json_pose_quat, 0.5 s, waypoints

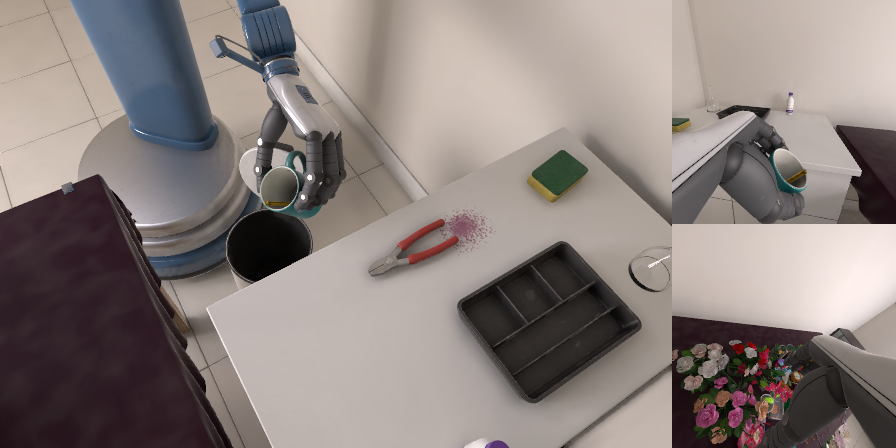R 844 71 1156, 0 0 -100, 100 0 0, 136, tips 21 -15 175, 30 148 177, 6 149 178, -18 150 173, -40 147 146. L 372 587 863, 69 -6 -73, -33 -91 -24, 69, tips 22 -18 176, 29 -107 178, 6 -109 178, -18 -109 172, -39 -105 155. Camera 809 774 1547, -50 -11 -86, -25 97 2
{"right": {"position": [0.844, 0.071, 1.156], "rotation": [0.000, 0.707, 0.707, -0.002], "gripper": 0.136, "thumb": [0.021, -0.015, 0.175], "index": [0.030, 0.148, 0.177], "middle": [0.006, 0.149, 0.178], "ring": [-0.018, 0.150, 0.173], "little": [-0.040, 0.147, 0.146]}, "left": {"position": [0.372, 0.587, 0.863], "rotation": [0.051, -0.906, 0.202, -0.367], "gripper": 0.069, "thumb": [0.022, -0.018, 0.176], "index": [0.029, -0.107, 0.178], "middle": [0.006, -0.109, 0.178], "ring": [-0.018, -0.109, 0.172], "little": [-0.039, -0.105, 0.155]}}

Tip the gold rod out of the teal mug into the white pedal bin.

{"right": {"rotation": [0.000, 0.707, 0.707, -0.001]}, "left": {"position": [0.344, 0.579, 0.789], "rotation": [0.085, -0.916, 0.311, -0.238], "gripper": 0.054, "thumb": [0.023, -0.048, 0.172], "index": [0.029, -0.090, 0.175], "middle": [0.006, -0.100, 0.176], "ring": [-0.018, -0.106, 0.172]}}
